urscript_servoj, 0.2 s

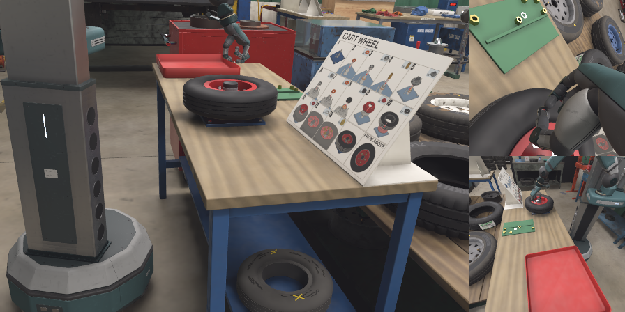R joints 83 38 96 22 -24, 131 -578 964, -27 14 -95, 44 -86 -25, 7, tips 18 31 107, 18 61 108, 7 45 65. Torso joints 684. Base. Camera -1424 -761 1261, 92 10 -39, 12 -99 5
servoj([1.4482, 0.6619, 1.6742, 0.3821, -0.4263])
rq_move(236)
set_thumb([0.018, 0.031, 0.107])
set_index([0.018, 0.061, 0.108])
set_middle([0.007, 0.045, 0.065])
set_torso([0.684])
set_base([0.000, 0.000, 0.0000])

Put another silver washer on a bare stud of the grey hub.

servoj([1.5392, 0.6272, 1.7225, 0.4265, -0.5176])
rq_move(255)
set_thumb([0.017, 0.034, 0.105])
set_index([0.019, 0.056, 0.106])
set_base([0.000, 0.000, -0.0004])
